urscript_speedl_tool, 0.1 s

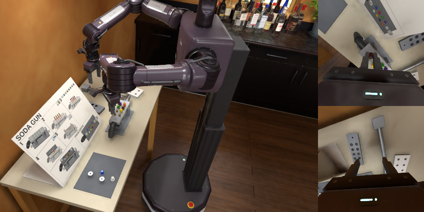R -303 795 1118, 0 100 0, 41 0 91, 68. L -170 818 878, 0 100 -1, -53 1 85, 12. Base. Camera 1812, 6 66 75, 100 -9 0

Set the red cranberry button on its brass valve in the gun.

speedl(in_tool([0.000, 0.000, 0.000, 0.00, 0.00, 0.00]), a=5) # right
rq_move(96) # right
speedl(in_tool([-0.108, 0.099, 0.013, 0.00, 0.00, 0.00]), a=5) # left
rq_move(255) # left
set_base([0.000, 0.000, 0.00])
